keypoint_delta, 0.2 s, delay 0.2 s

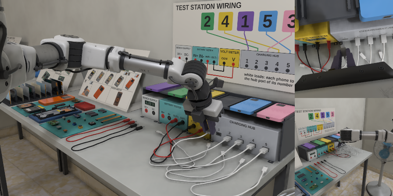R 196 345 840, 31 87 37, 77 0 -64, 15. Camera 407, 0 27 96, 100 1 0

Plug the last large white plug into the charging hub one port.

R509519510524500485499500500
